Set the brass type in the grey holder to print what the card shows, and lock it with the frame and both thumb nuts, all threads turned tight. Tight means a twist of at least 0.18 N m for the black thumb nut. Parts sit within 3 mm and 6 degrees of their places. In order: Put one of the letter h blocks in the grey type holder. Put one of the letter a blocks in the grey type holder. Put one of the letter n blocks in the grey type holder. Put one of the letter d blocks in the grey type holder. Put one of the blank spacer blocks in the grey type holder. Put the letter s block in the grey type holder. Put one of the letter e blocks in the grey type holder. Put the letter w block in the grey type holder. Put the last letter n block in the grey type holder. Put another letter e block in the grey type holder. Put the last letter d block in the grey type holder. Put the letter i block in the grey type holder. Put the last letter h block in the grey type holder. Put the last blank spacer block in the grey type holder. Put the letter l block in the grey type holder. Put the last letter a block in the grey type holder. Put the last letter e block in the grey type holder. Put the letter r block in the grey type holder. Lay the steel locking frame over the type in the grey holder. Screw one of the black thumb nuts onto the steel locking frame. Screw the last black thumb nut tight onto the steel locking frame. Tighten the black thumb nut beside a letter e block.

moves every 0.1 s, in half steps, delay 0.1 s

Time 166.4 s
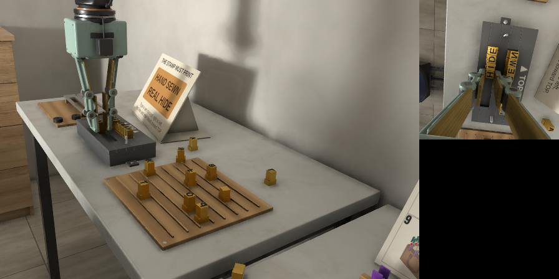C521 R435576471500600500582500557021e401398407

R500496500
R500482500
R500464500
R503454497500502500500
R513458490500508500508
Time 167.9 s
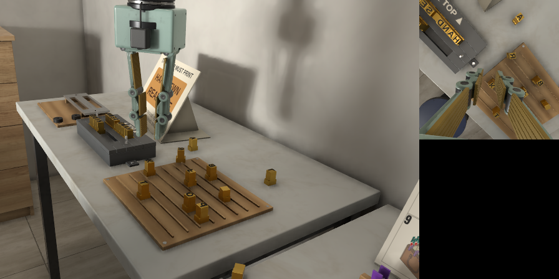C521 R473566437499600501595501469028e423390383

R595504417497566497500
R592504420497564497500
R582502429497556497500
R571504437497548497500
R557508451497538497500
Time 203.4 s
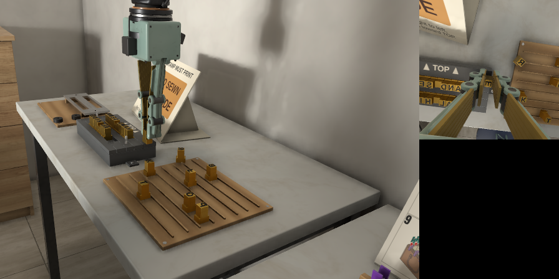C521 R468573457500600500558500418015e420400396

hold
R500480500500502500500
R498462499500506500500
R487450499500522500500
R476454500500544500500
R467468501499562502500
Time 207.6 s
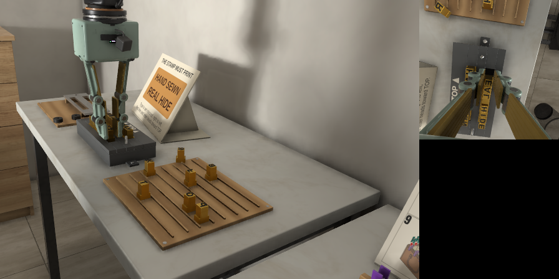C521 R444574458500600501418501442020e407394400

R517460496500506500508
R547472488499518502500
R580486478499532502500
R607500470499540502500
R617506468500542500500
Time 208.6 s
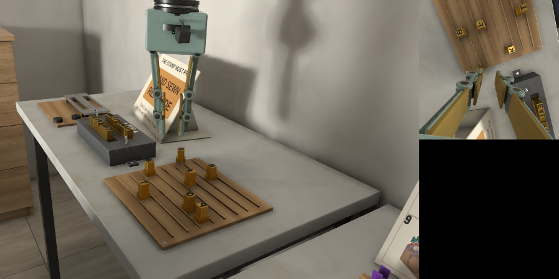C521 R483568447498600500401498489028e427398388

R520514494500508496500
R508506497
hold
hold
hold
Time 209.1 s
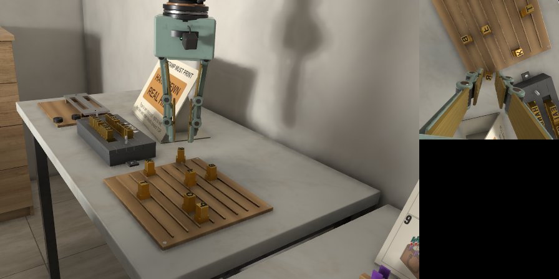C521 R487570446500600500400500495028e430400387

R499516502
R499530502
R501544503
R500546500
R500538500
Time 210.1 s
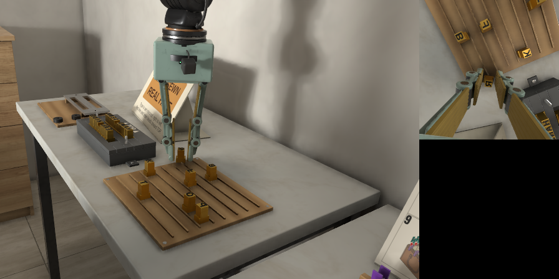C521 R487582446500600500400500495028e433407391

hold
hold
hold
hold
hold
R500484500
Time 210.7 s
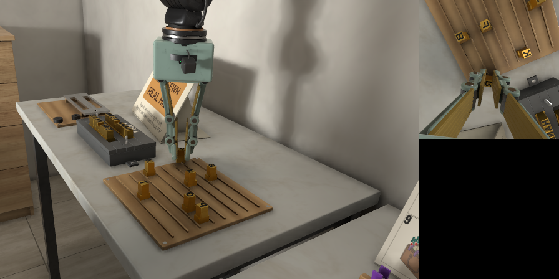C521 R487581446500600500400500495015e433407391

R497464501
R488434501500496500500
R474420504499490502500
R446428509499478502500
R418454517497468501500
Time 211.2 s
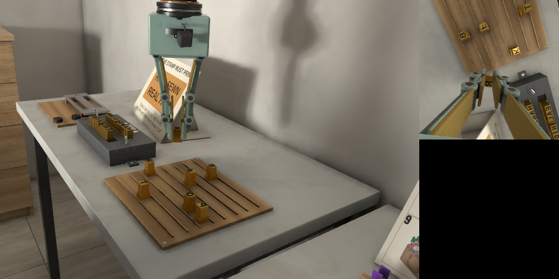C521 R483567447501600501401501489015e428399388

R397482520497460501500
R393496521497458501500
R402504518499460502500
R415504515498466504500
R433506512498474504500
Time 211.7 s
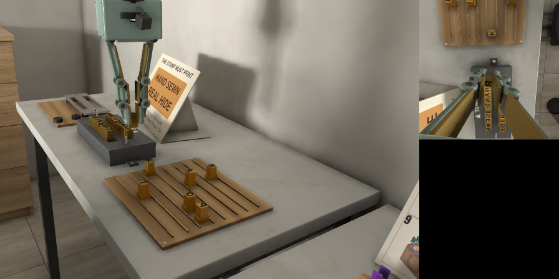C521 R457564452502600500411502455015e411389391

R449510511500480504500
R469514506501486503500
R486514503
R495508502501498503500
hold
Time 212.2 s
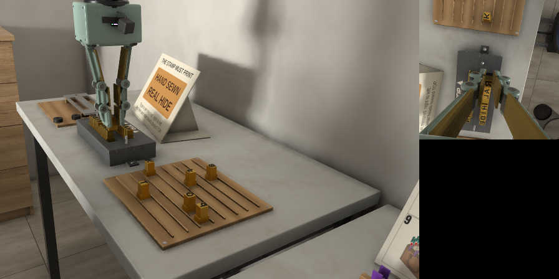C521 R447567454501600500418501443015e406388394

hold
hold
R498512499
R498526499
R499534502
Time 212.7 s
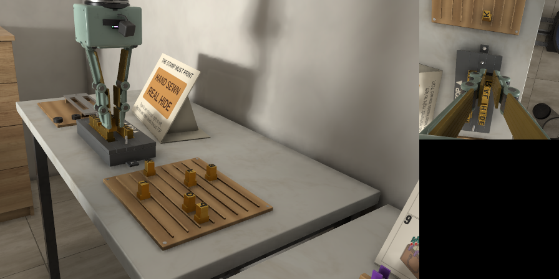C521 R447568454500600500418500443015e407389395

R499534502
R499528502
R500522500
R498512499
hold
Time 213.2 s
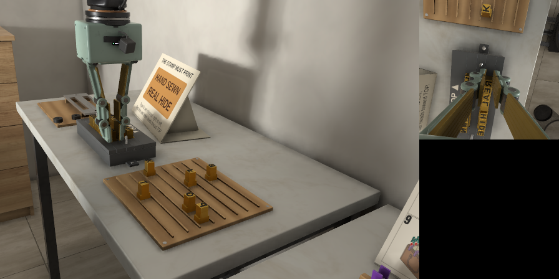C521 R447576454500600500418500443015e409394398

hold
R500502500500500500510
R500502500500500500505
hold
hold
R500490500
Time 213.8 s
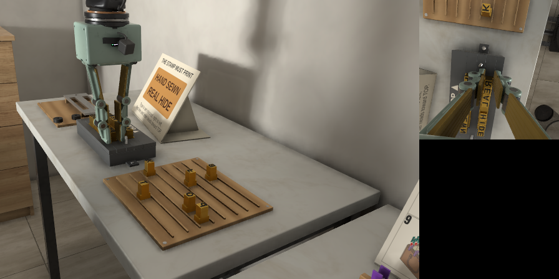C521 R447576454501600500418501443020e409394399

R500474500
R499460502
R498456505
R486464527497500501540
R471478557497500501540
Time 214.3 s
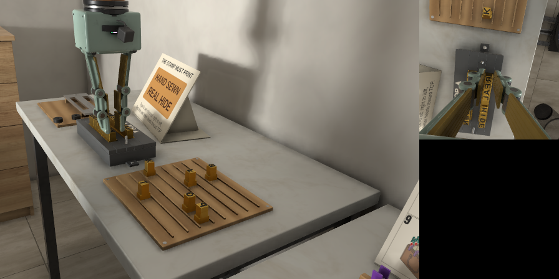C521 R446569455501600501418501443020e406390395

R457492588500500500540
R451500603500500500540
R446504607500500500540
R445506611502500501540
R445504609502500501540
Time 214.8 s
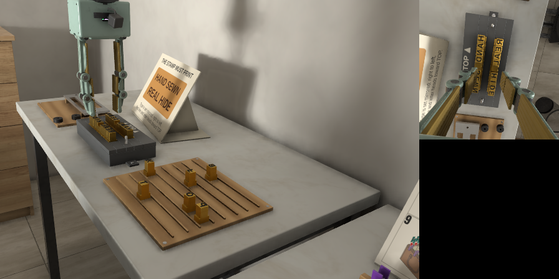C521 R435566477501600499418500443059e397395407

R445504609504500502540
R445506609
R445504609
R445506611
R445506611
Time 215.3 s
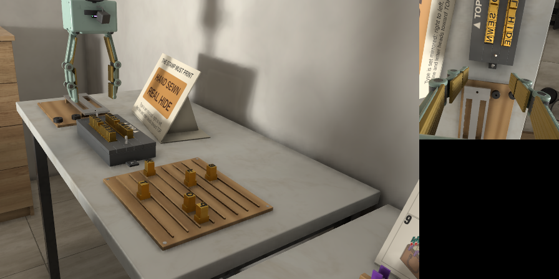C521 R421567507500600498418499443098e388409422

R449506606
R452508599
R458512586
R465516570
R477516547
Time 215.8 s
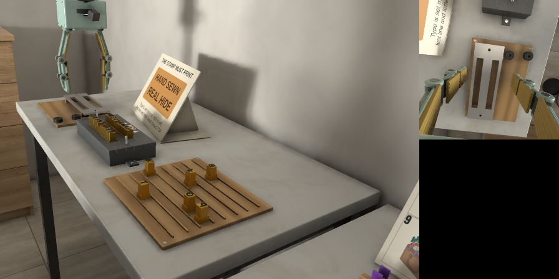C521 R407568534500600498418499443100e379427436

R488516527
R496512514
hold
hold
hold
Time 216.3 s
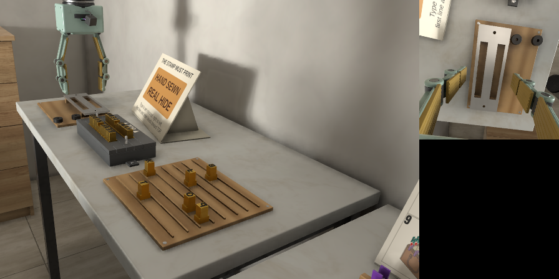C521 R403572541500600499418500443100e377434440

hold
R500514500
R502526501
R502538501
R500540500
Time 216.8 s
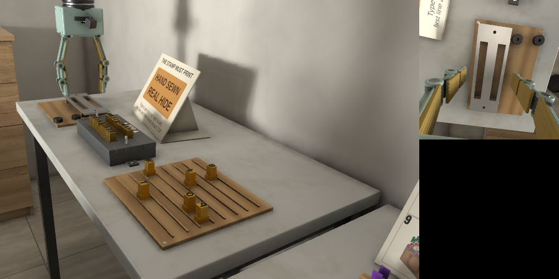C521 R403575541500600500418500443100e377435440

R500532500
R500522500
hold
hold
hold
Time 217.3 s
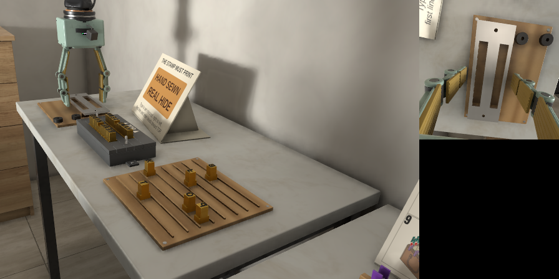C521 R404582541500600500418500443100e378439441

R500500500500500500460
R500500500500500500460
R500500500500500500460
R500500500500500500460
R500500500500500500460
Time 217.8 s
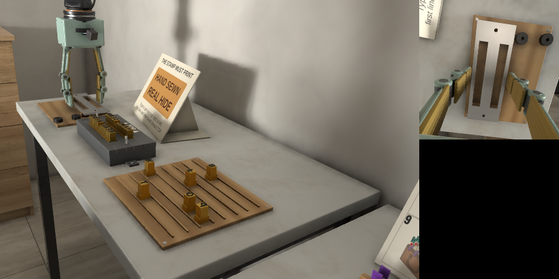C521 R404581541500600500418500443075e378439441

R500500500500500500490
R500500500500500500490
R500500500500500500490
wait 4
R499486502
R500470500
R502444495
R510430482
R525438454
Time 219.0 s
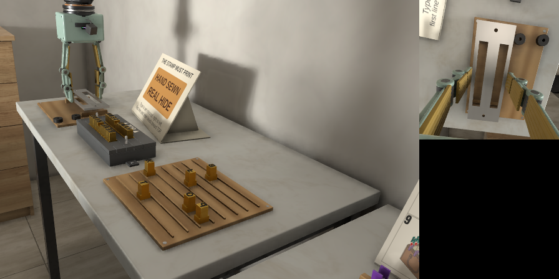C521 R404576540500600500418500443075e377435440

R541460426
R553482405
R557490396
R558494392
R558494392
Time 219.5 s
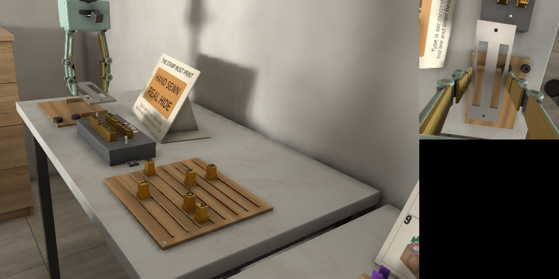C521 R415567521500600503418501443075e384415427

R558496392
R558496392494500499500
R557496396
R552496401
R547498413
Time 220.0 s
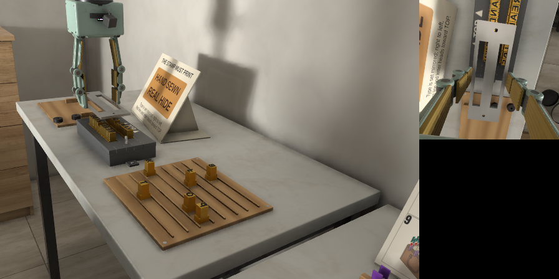C521 R430567491500600502418501443075e394401413

R541498426
R531502444
R522506459496500498500
R512510477
R504510491
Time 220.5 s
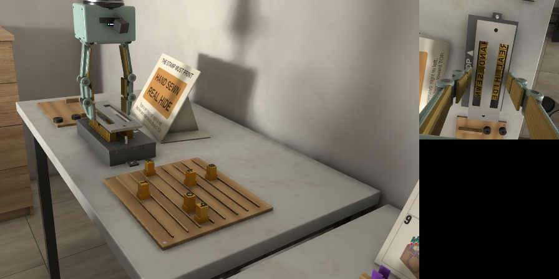C521 R440568473500600501418501443075e401395404

R501506498
hold
hold
hold
R501504503
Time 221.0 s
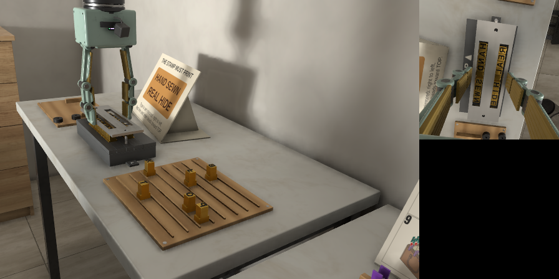C521 R441570472501600500418500443075e402396405

R501514503
R499520502
R500520500
R500518500
R500514500
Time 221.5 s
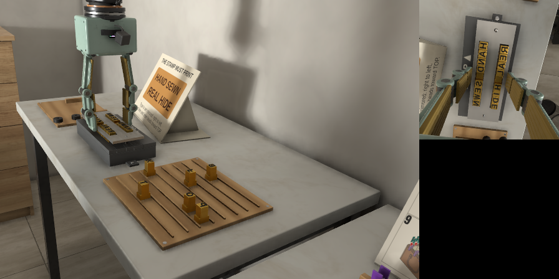C521 R441575472501600500418500443075e403399407

R498506499
hold
hold
R501504498500500500512
hold
hold
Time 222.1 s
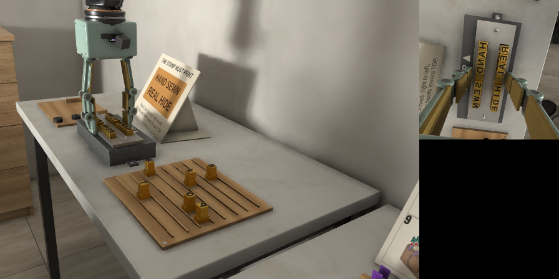C521 R441576472500600500418500443077e404400408

hold
R500490500
R499472502
R497458503
R495454507500496500500
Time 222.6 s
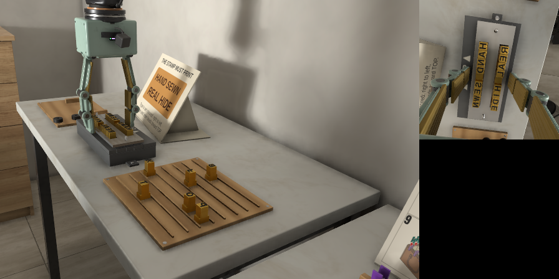C521 R441574472501600500418500443087e403399407

R481466522500484500460
R459478550499470502460
R437492575499456502460
R423500591500444500500
R417504595502440501461
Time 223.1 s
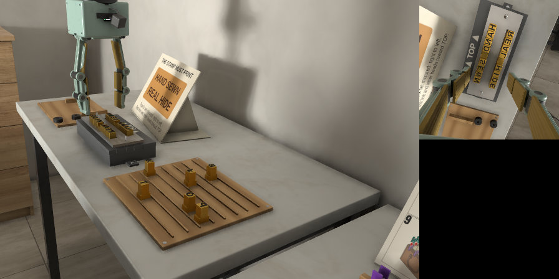C521 R432566482500600499432500427077e396397409

R417504595502440501500
R423506591502444501500
R432512580502450501500
R445518565504460502500
R459526550504470502500
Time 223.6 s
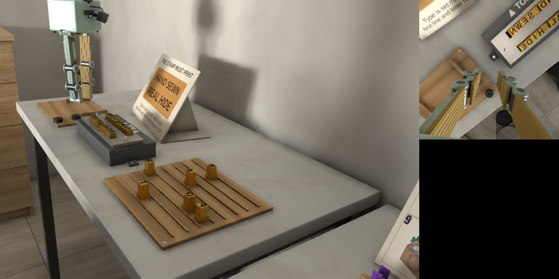C521 R412568506501600498479498402038e382407422

R473526532504480502500
R486526516504490502500
R498516505
hold
R500502500
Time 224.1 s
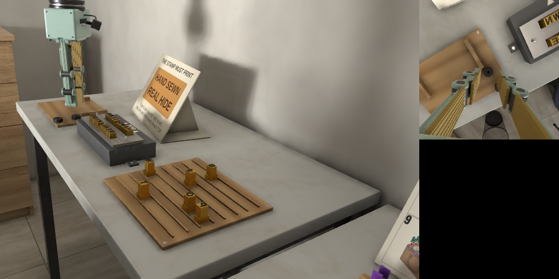C521 R405574514500600499496499400038e379413428

R501500498502500501500
hold
hold
R500514500
R500528500
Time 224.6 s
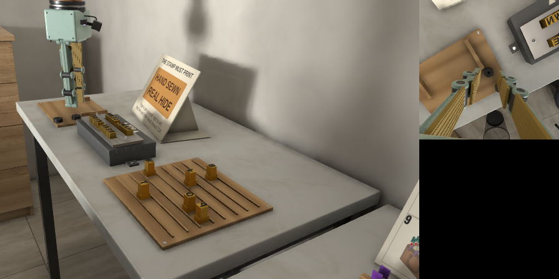C521 R405574514500600500496500400038e379413428

R500540500
R500540500
R500532500
R500520500
R499520497500502500461
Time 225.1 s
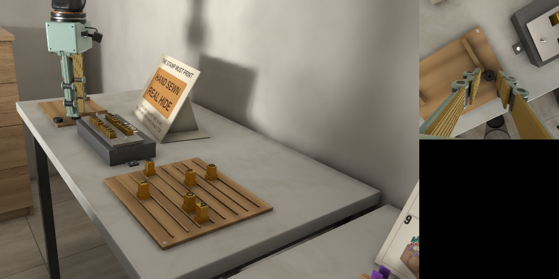C521 R405581514500600500496500400038e380418430

hold
hold
hold
hold
R500518491495500502500
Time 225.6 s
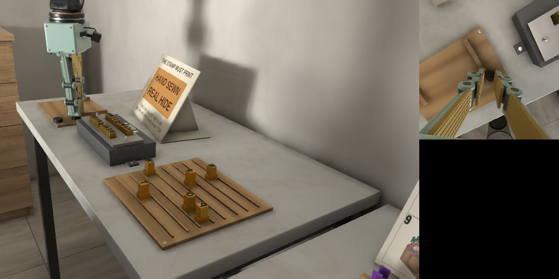C521 R405582515501600502495502400014e380417430

hold
hold
hold
hold
hold
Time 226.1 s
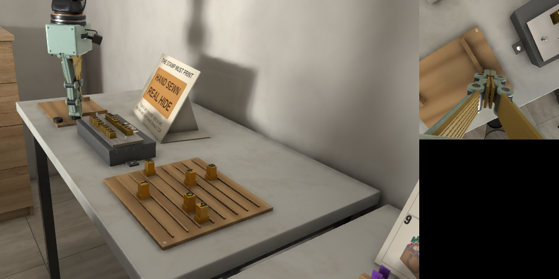C521 R405583514500600500495500400000e380418431

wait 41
R501496498
R501486498500498500532
R498480499500488500500
R496482500500476500500
R496484500500462500500
R495480498500452500500
